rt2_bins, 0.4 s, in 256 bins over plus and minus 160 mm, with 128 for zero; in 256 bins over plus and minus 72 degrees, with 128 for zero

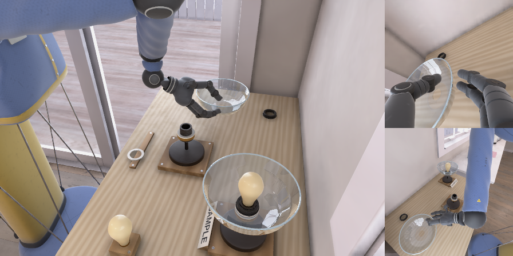R 760 77 86, 85 15 -50, -19 -80 -57, 34, tips 0 -28 176, 15 29 177, -15 29 177. Base. Camera 744 -850 713, -6 78 -63, 100 7 -1

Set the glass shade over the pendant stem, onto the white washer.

0 128 128 112 128 128 128 215 128 129 129 128 126 129 128 126 129 128 128 128
